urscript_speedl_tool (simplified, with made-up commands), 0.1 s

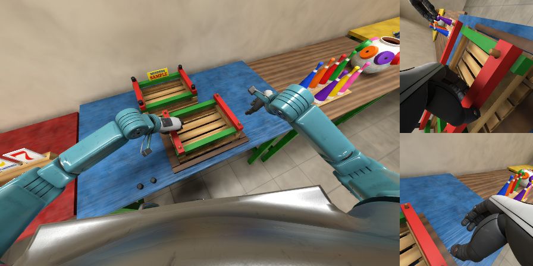R 209 407 373, -33 91 26, 62 0 78, 40, tips 15 20 125, 21 75 125, 4 75 125. L -120 493 321, -15 93 34, -91 1 -42, 26, tips 15 -26 125, 21 -66 126, 4 -67 125. Base. Camera 609, 0 85 53, 100 0 0

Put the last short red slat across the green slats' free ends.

right: speedl(in_tool([0.000, 0.000, 0.000, 0.00, 0.00, 0.00]), a=5)
right: rq_move(148)
right: set_thumb([0.000, 0.000, 0.000])
right: set_index([0.000, 0.000, 0.000])
right: set_middle([0.000, 0.000, 0.000])
left: speedl(in_tool([0.000, 0.000, 0.000, 0.00, 0.00, 0.00]), a=5)
left: rq_move(160)
left: set_thumb([0.000, 0.024, 0.000])
left: set_index([0.000, -0.027, 0.000])
left: set_middle([0.000, -0.013, 0.000])
set_base([0.000, 0.000, 0.00])
